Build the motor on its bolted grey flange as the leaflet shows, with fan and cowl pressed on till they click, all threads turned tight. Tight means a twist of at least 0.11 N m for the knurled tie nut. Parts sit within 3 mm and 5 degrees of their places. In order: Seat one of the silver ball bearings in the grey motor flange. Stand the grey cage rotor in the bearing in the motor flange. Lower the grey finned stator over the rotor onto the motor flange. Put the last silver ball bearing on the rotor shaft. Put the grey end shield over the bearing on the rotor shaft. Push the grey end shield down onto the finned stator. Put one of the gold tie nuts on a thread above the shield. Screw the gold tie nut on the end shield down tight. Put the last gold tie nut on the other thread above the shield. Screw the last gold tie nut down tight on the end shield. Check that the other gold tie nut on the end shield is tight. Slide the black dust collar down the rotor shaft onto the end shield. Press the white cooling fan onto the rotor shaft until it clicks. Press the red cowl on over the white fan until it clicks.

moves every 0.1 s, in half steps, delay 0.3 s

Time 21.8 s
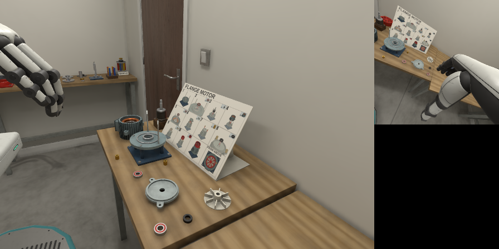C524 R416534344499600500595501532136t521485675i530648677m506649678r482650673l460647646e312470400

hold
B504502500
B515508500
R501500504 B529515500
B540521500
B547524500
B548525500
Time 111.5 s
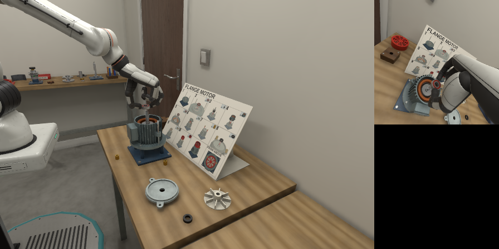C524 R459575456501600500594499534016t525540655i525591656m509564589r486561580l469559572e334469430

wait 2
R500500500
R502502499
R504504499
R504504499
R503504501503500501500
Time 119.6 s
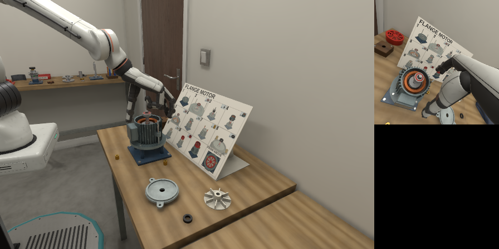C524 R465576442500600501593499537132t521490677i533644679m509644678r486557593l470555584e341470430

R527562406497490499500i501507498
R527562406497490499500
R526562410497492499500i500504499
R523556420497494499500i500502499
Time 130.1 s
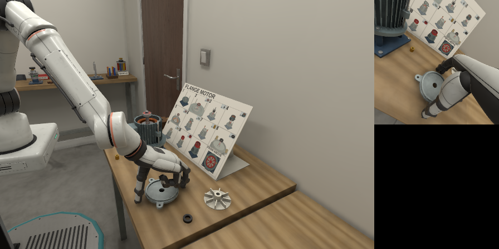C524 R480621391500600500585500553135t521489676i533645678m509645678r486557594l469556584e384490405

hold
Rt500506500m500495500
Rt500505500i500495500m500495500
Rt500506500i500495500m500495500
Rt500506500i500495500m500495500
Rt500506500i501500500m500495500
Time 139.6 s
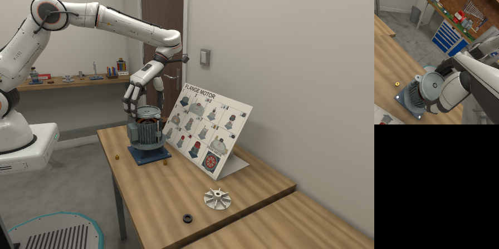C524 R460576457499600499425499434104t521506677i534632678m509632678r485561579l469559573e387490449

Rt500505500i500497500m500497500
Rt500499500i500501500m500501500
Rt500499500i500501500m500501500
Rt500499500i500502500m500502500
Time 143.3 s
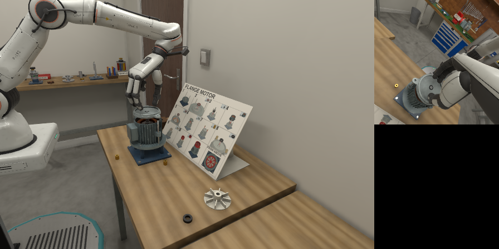C524 R460569457499600499425499434049t521531676i534603678m508599677r486557593l470556584e386489449

Rt500497501i500502501r500500501l500500501
hold
R499498496
hold
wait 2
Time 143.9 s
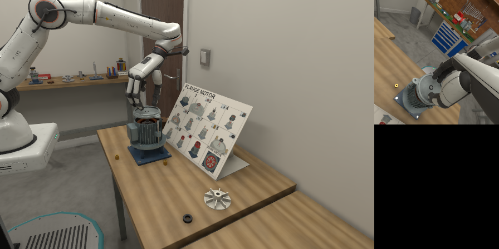C524 R460569457499600499425499434046t521533677i534601678m509600678r486557594l470555585e386489449

R497498497
hold
hold
R499500498501500497500
R499500496
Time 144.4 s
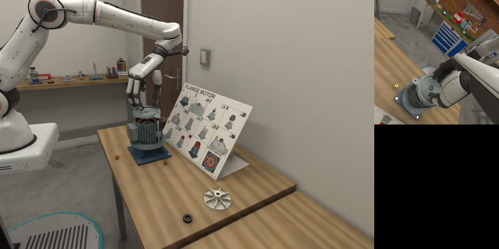C524 R460569457499600499425499434046t521533677i534601678m509600678r486557594l470555585e386489449

hold
hold
hold
hold
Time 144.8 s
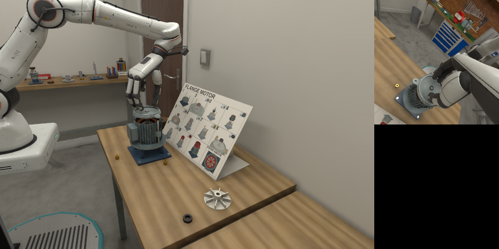C524 R460569457500600500425500434046t521533677i534601678m509600678r486557594l470555585e385488448

R497498497
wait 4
R499498498
hold
hold
hold
R497502499
R497506499
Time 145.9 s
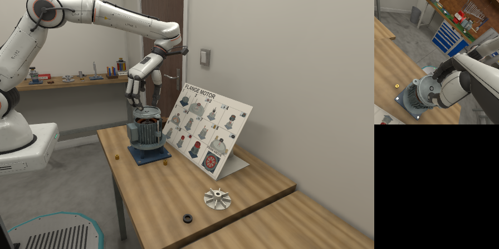C524 R460569456500600500425500434046t521533677i534601678m509600678r486557594l470555585e385488448

R497508499
R499508498
R499508498
R497508499
R497508499
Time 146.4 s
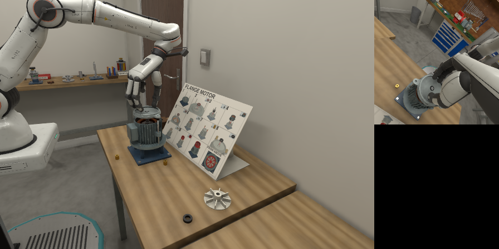C524 R460570456500600500425500434046t521533677i534601678m509600678r486557594l470555585e385488448

R499506498
R499508498
R499512498i500499500
R497514499
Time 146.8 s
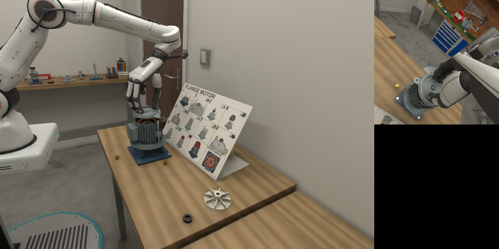C524 R460572456500600500425500434046t521533677i534601678m509600678r486557594l470555585e385489448

R497516499
R497516499m501501500
R499516498
R499516498
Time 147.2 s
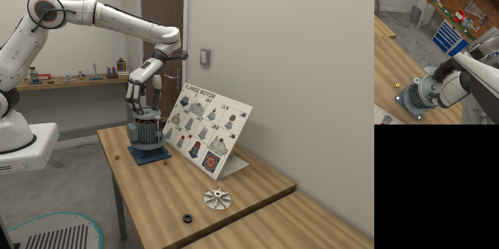C524 R460573456500600500425500434046t521533677i534600678m509600678r486557594l470555585e386489449

R497516499m500501501
R497516499
R499516498
R499514498
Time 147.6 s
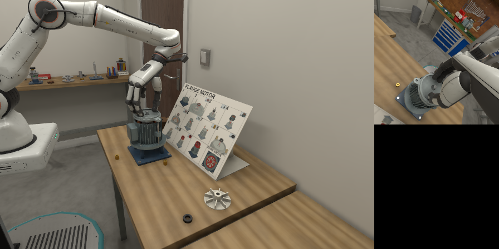C524 R460575456500600500425500434046t521533677i534600678m509600677r486557594l470555585e386489449

R497516499
R497516499
R497516499
R497516499
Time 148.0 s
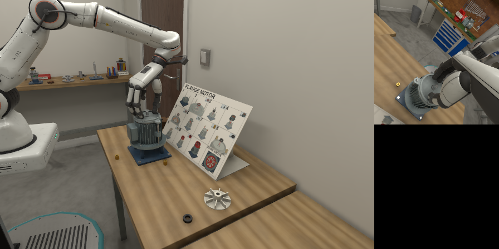C524 R460578456500600500425500434046t521533676i534600678m509600678r486557594l470555585e386489449

R500520500
R500522500
R499526498
R499532498
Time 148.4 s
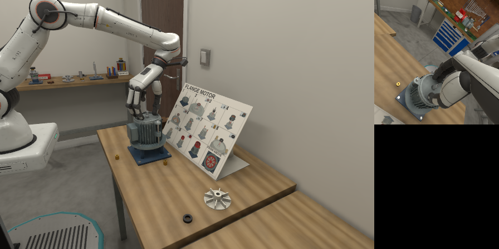C524 R460579456501600499425500434046t521533677i534599678m509600678r486557594l470555585e387490449

R499536498
R502500499500500500500m500502502
R500500500501500502500i500501501
Ri500501500
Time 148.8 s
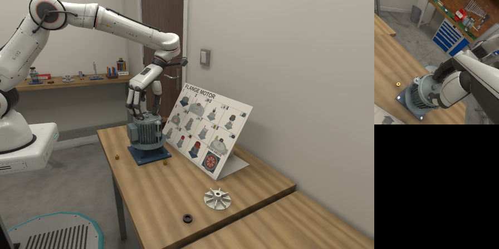C524 R460579456501600499425500434046t521532676i533599678m509600677r486557594l470555585e387490449

hold
Rm500501500
R499502498
R497498499502500499500t500497500i500503500m500504500
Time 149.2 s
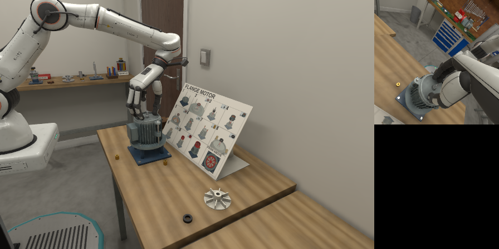C524 R460579456500600499425499434046t521533677i534600678m509600678r486557594l470555585e387490449

R497488499t500494500i500505500m500507500
R497476497
R497460497t500497500m500502500
R499454498m500499500
R499464498
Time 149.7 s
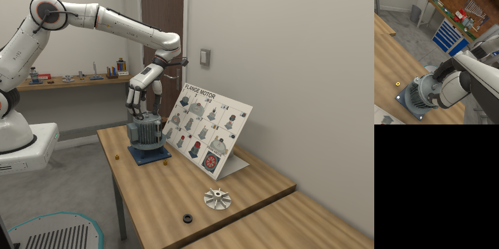C524 R460578456500600500425500434052t521530677i534603678m509604678r486557594l470555585e387490449

R497480499
R497490499
hold
hold
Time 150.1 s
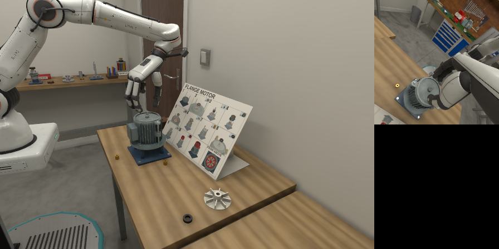C524 R460570456500600500425500434057t521527677i534605678m509606678r486557594l470555585e385488448

hold
Rt500495501i499507502m499492496
Rt500481503i495522503m498471479
Rt500467501i494533501m499462455
Rt501468498i492529497m501468438
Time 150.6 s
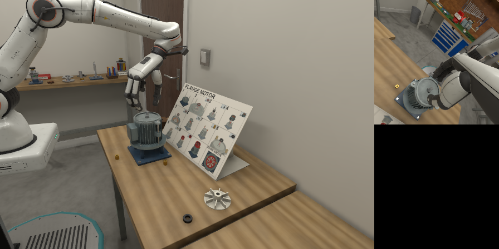C524 R460569456500600500425500434057t521527677i534605678m509605678r486557594l470555585e385488448

Rt500476496i492521495m502485456
Rt500488497
Ri497508497m500500492
hold
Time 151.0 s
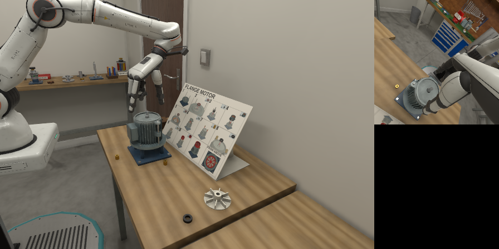C524 R460569456500600500425500434087t521493677i526640679m508563620r486557594l470555585e385488448

hold
R504488492500496500500t500503501i500496501
R509476484500490500500t500509502i500491501m500500499
R518464473502478499500t500511501i500490500
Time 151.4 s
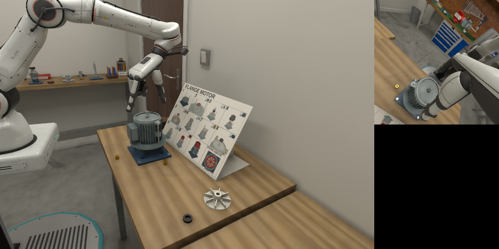C524 R460569456500600500425500434098t521484675i521645677m509562606r486557594l470555585e385488448

R527458461500466500500t500512500i500494498
R532458453499454498500t500510500
R533462450499446498500t500511500i500495499
R532464451499442498500t500512500i500490500
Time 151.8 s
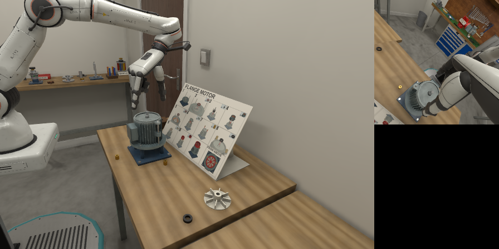C524 R463565453500600500431500428084t521493677i521634680m509562606r486557594l470555585e384487447

R532470453497440499500t500511500i500487500
R531486455497440499500t500511500i500488500
R532504457499438496500t500510500i500488500
R524522466499438496500t500510500i500488500
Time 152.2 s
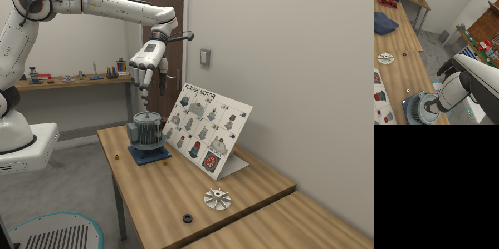C524 R471555442499600501468501405063t521509677i522623678m509562605r486557594l470555585e379483444

R518536473499438496500t500509500i500488500
R511546483501438496500t500509500i500488500
R507550489501438496500t500510500i500489500
R502550493501438496500t500510500i500495500
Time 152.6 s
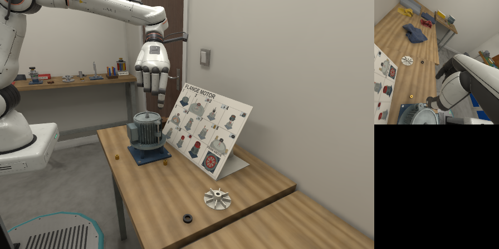C524 R477557434498600500509500400045t521520677i522610678m509562605r486557594l470555585e370478440

R501552496501436496500t500510500i499495500
R499552496501438496500t500505499i500493499m500500499r500500499l501500499
R497552499501438496500t500501500i499498500m500500501r500501500l501500500
R498554501501438497500t500502500i500498500m500500501r500501500
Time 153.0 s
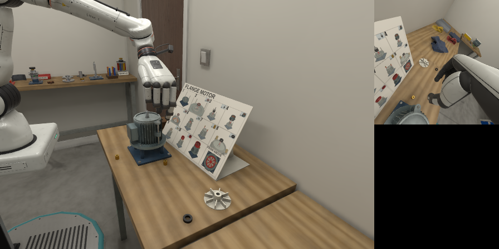C524 R480569431498600500558501419025t521533677i522597678m509562605r486557594l470555585e361474436

R498554501501440497500t501510498i501491498m500500498r500500498l500500498
R497548499503450497500t500501500i500501500m500501500r500499500l500500501
R496540499503460497500t500499500m500500501l500500501
R498536501501464497500i499506501
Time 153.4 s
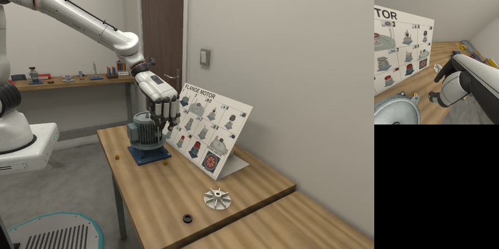C524 R480581431498600499589501455019t521537677i522594678m509561605r486558594l470555584e355472433

R498534501501468497500
R497530499502474499500
R497526499502478499500
R498526501502478499500
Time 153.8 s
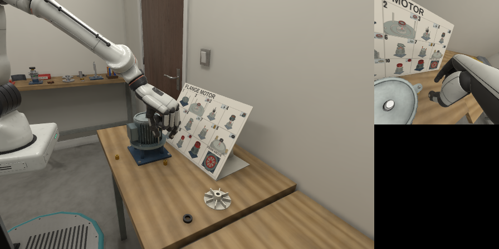C524 R480589431499600499598501482018t521538676i522594678m509562606r486557594l470555585e357472431

R498526501502478499500
R499528498501478497500
R497532499502478499500
R498534501502478499500
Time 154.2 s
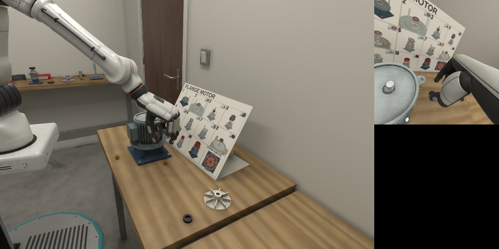C524 R479596431499600500600501503018t521538676i522594678m509562606r486557594l470555585e360474429

R498534501502476499500
R500538500499478498500
R500544500499480498500
R500542500502486499500
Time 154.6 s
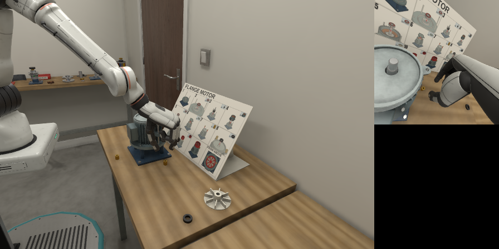C524 R479604431499600500598501519018t521538676i522594678m509562606r486557594l470555585e366475427

R500530500502494499500
R497516499
hold
hold
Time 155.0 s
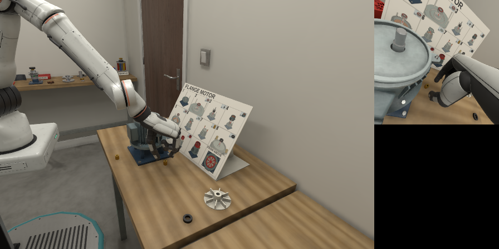C524 R480613431499600500595500532018t521538676i522594678m509562606r486557594l470555585e373479425

hold
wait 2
R499498503
hold
hold
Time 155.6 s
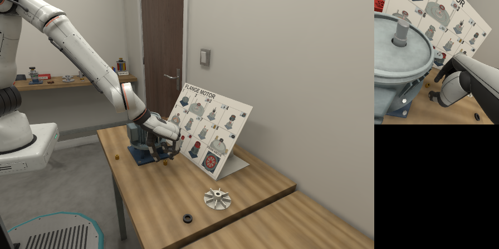C524 R480614431500600500595500532018t521538676i522594678m509562606r486557594l470555585e374480425

hold
R499500503
R500502506
R499504509
R498506507
R498506507
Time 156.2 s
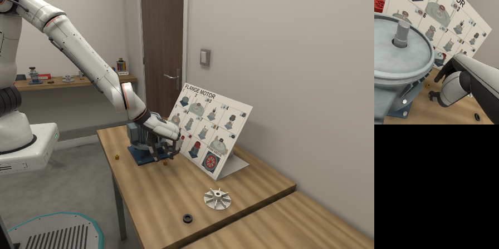C524 R480614431500600500595500532018t521538676i522594678m509562606r486557594l470555585e375480425

R498506507
R498506507
R498508505499500498500
R499508503
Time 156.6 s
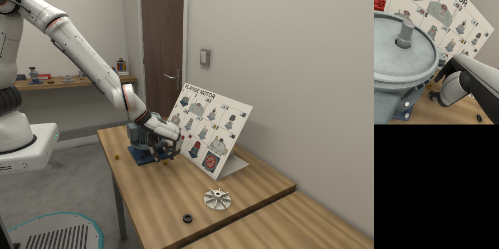C524 R480616433500600500595500532018t521538676i522594678m509562606r486557594l470555585e375480425

R498510501
R498510501
R498508501
R498508501
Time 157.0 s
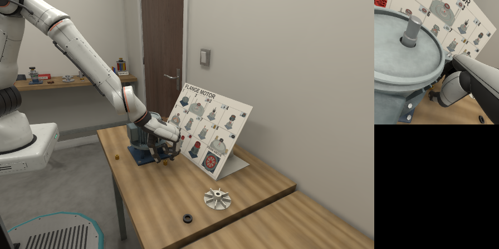C524 R480618434500600500595500532018t521538676i522594678m509562606r486557594l470555585e377481426

R497510499
R497510499
R499508498
R498498501
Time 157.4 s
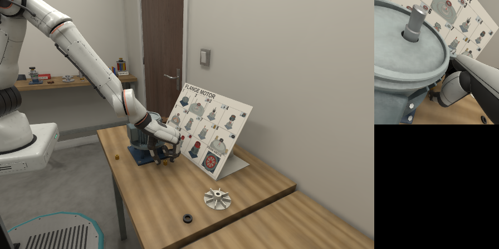C524 R480620434500600500595500532018t521538676i522594678m509562606r486557594l470555585e378481426

hold
hold
hold
hold
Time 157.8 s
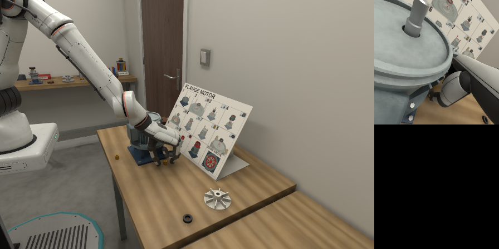C524 R480622434500600500595500532018t522538676i522594678m509562606r486557594l470555585e379482425

hold
R499496498t499500501
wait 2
R498496501
Rt500500499
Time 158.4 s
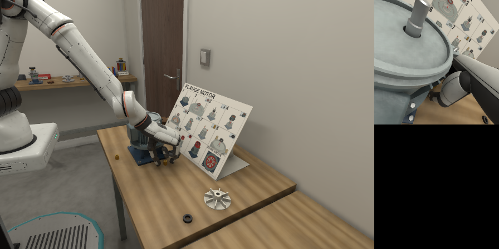C524 R480621434500600500595500532018t522538676i522594678m509562606r486557594l470555585e379482426

hold
Rt501505500i500498500
Ri500496500
Rt500504500i500496500
Rt500505500i500495500
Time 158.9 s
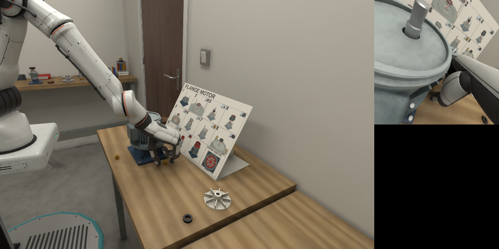C524 R480621434500600500595500532018t521538676i522594678m509562606r486557594l470555585e378482426

Rt500505500i500495500
Ri500495500
Rt500505500i500495500
Rt499505500i500495500
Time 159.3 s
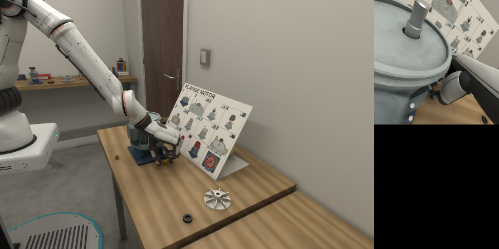C524 R480621434500600500595500532012t521543677i522591678m509561606r486557594l470555585e378482426

Rt500505500i501495500
Rt500501500i500499500
Rt501504498i501495498m500500498r500501499l500500499
Rt501508497i501492497m500500495r500500496l501500496
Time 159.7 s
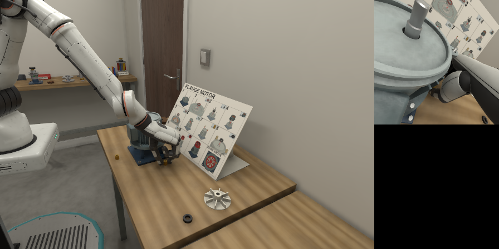C524 R480621434500600500595500532002t521549677i522584678m509561606r486557594l470555585e378482426

Rt501511497i501490497
Rm500500495r500500496l501501496
Rt501510497m500500495r500500496l501501496
Rr500500496
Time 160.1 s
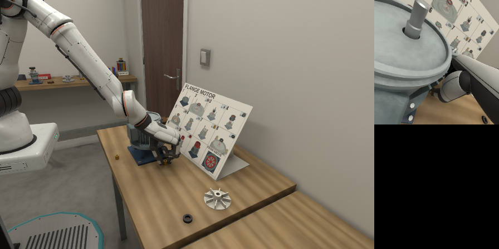C524 R480621434500600500595500532001t521550677i523583678m509562604r486557592l470556584e378482426

Rm500500496r500501496l501501497
Rm500500496r500501496l500501497
R497488499
R497474499m500500496r499501496l500501497
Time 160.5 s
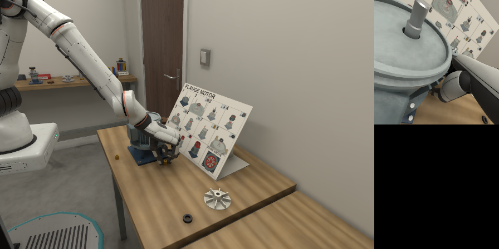C524 R480621434500600500595500532000t521551676i522583678m509562598r486557587l470556578e378482426

R498454501500494500500m500500496l500501497
R498438501500488500500
R500420500498480501500m500501497r500502499l500501498
R498410501499472503500
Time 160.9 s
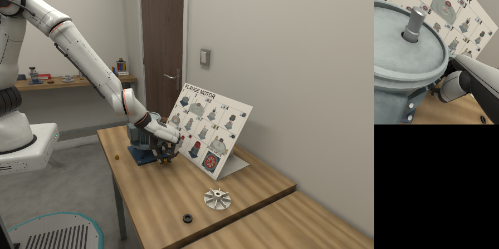C524 R480620434500600500595500532000t521551676i522583678m509562594r487557583l470558575e377481426

R494408502501466502500
R494408502501464502500m500501499r499502499
R494408506501464502500
R490412514501466502500
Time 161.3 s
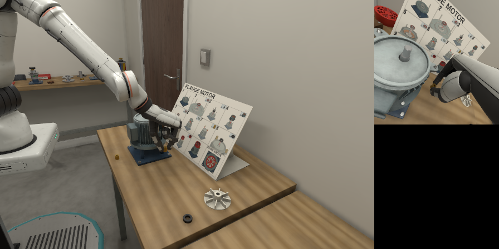C524 R480605434501600499591499542001t521551676i522583678m509563590r486559580l469559572e369477426

R484424522501472502500
R480436528501478502500
R478456533501486502500
R478474533503492501500
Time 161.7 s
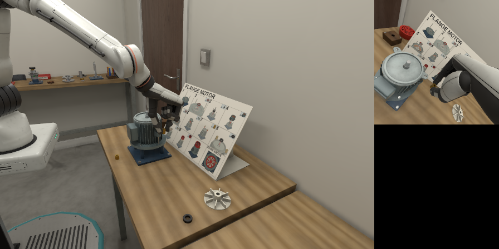C524 R479584436501600499575500567001t521551676i522583678m509564589r485561580l469559572e364475425

R483494525
R488506515
R494506506
hold
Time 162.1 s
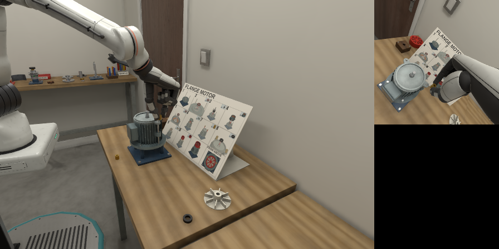C524 R475574442501600499567500574001t521551676i522583678m509564589r485561580l469559572e359473427

hold
hold
R499500503
R499502504
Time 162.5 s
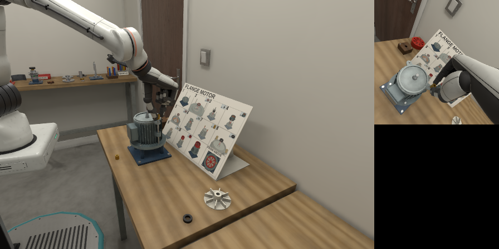C524 R473575444500600500566500575001t521551676i522583678m509564589r485561580l469559572e359473427

R498504505501500502500
R497506503503500501500
R499506503
R498504501
R498504501
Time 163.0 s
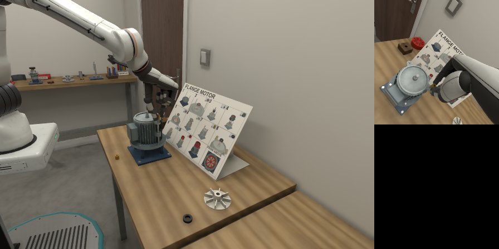C524 R473575445500600500566500575001t521551676i522583678m509564589r485561580l469559572e359473427

R497504499
R497506499
R498506501t502508498i501493498
R498498501t502510497i501492497
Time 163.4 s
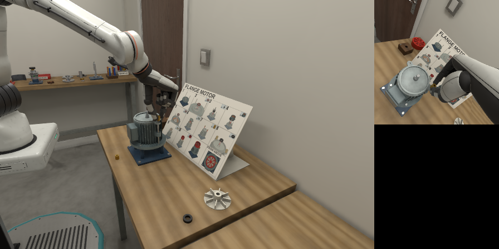C524 R473577446499600501566500575001t521551676i522583678m509564589r485561580l469559572e360473427

hold
hold
hold
hold
